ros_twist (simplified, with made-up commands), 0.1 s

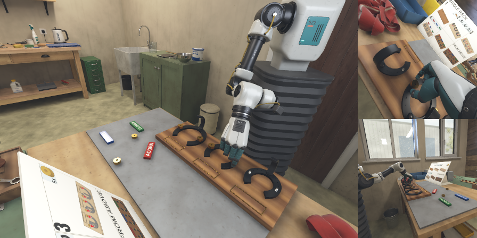R 486 -348 55, 0 0 -100, 94 -33 0, 18, tips 15 23 124, 15 70 125, 6 44 74, -10 40 66, -21 39 60. Base. Camera 928 -525 447, -87 -3 -50, -7 100 5

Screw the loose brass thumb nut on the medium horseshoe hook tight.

twist: {linear: {x: 0.000, y: 0.000, z: 0.000}, angular: {x: 0.01, y: 0.01, z: 0.03}}
gripper: {position: 0.019}
thumb: {thumb_x: 0.000, thumb_y: 0.000, thumb_z: 0.000}
index: {index_x: 0.000, index_y: 0.000, index_z: 0.000}
middle: {middle_x: 0.000, middle_y: 0.000, middle_z: 0.000}
ring: {ring_x: 0.000, ring_y: 0.000, ring_z: 0.000}
little: {little_x: 0.000, little_y: 0.000, little_z: 0.000}
cmd_vel: {linear: {x: 0.000, y: 0.000}, angular: {z: 0.00}}
